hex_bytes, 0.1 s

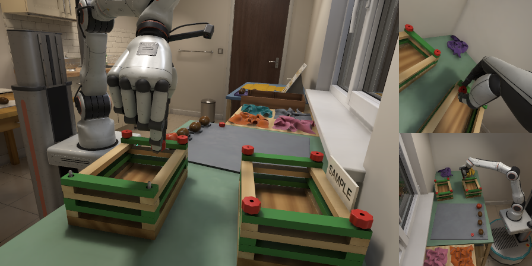R -74 168 448, 0 100 1, -1 1 -100, 10, tips 22 44 176, 22 87 177, 9 64 89, -15 61 80, -31 60 72. Base. Camera 347, 1 32 95, 100 -4 0

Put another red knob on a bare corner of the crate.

7C48D882D800800800FFF800800800800800800800800800800800800800800800800800800
